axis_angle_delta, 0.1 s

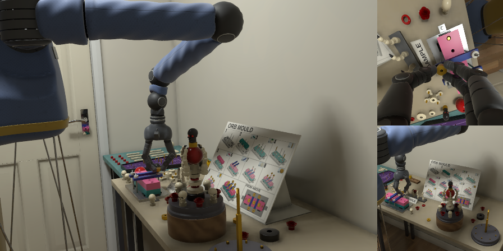R 517 54 106, -3 2 -100, -90 43 4, 13, tips 0 -18 176, 15 17 177, -15 17 178. Base. Camera 53 -1442 505, 37 92 -15, 92 -38 -5

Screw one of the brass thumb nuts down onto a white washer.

position: 0.0 -0.1 -0.1; rotation: -0.01 0.01 -1.00 23.2; gripper: 0.0; thumb: 0.0 0.9 -0.3; index: 0.0 -0.9 -0.4; middle: 0.0 -0.9 -0.3
base: 0.0 0.0 0.0
